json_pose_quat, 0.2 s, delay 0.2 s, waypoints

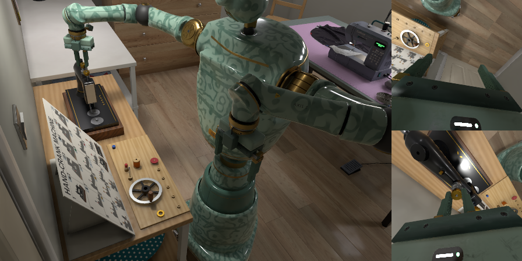R 374 -626 289, 2 1 -100, -72 69 -1, 23. L 338 258 381, 0 0 -100, 0 100 0, 110. Base. Camera 802 599 940, -53 -57 -63, -77 64 7
{"right": {"position": [0.374, -0.626, 0.289], "rotation": [0.012, -0.392, 0.920, 0.001], "gripper": 0.023}, "left": {"position": [0.338, 0.258, 0.381], "rotation": [0.002, 0.000, 1.000, 0.000], "gripper": 0.110}, "base": [0.000, 0.000, 0.000]}

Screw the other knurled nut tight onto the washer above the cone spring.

{"right": {"position": [0.375, -0.626, 0.289], "rotation": [0.012, -0.097, 0.995, 0.004], "gripper": 0.013}, "left": {"position": [0.339, 0.258, 0.382], "rotation": [0.000, 0.000, 1.000, 0.000]}, "base": [0.000, 0.000, -0.001]}
